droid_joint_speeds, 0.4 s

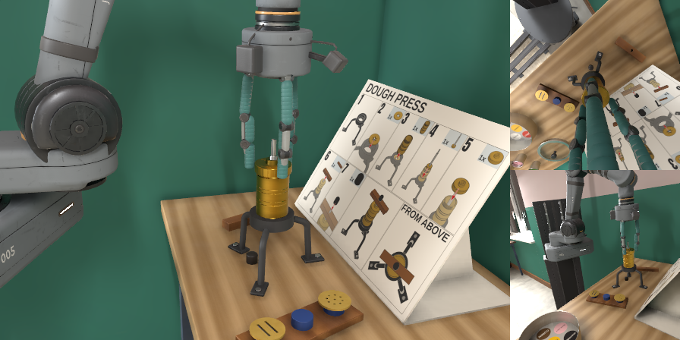R joints -21 -20 8 112 -19 70 171, 428 252 185, 0 1 -100, -50 87 1, 58. Torso joints 710. Base. Camera 525 -483 438, -16 93 -34, 98 17 1

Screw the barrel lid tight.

[-0.02, 0.03, -0.01, 0.01, -0.01, -0.01, 0.02, 0.47, 0.001, 0.000, 0.000, 0.000]
